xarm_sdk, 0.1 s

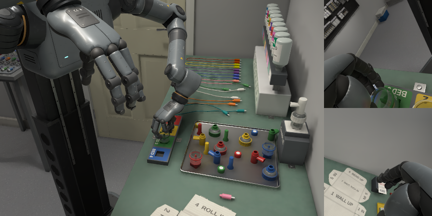R 516 -253 507, 0 0 -100, 100 0 0, 96, tips 17 -13 122, 29 106 124, 6 107 125, -18 107 121. L 301 160 63, 0 -3 -100, 31 95 -3, 34, tips 16 -21 123, 26 -71 124, 6 -71 124, -14 -43 56. Base. Camera 851 -529 729, -53 66 -53, 79 61 -4
right.set_servo_cartesian([516.0, -253.4, 506.5, -180.0, 0.0, 89.9])
right.set_gripper_position(850)
right.move_thumb(16.8, -12.7, 121.9)
right.move_index(29.1, 105.9, 123.5)
right.move_middle(5.6, 107.0, 124.6)
right.move_ring(-18.0, 106.8, 121.1)
left.set_servo_cartesian([301.3, 159.9, 62.9, -178.3, 0.7, 162.1])
left.set_gripper_position(297)
left.move_thumb(16.3, -21.3, 123.3)
left.move_index(25.7, -71.3, 124.5)
left.move_middle(5.6, -71.4, 124.5)
left.move_ring(-13.5, -42.7, 56.2)
base.move(0.0, 0.0, 0.0)

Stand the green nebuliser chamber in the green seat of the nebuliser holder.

left.set_servo_cartesian([301.4, 159.8, 65.4, -178.3, 0.7, 162.1])
left.set_gripper_position(313)
left.move_thumb(16.2, -19.9, 123.3)
left.move_index(25.7, -72.0, 124.6)
left.move_middle(5.6, -72.4, 124.5)
left.move_ring(-13.3, -41.9, 56.9)
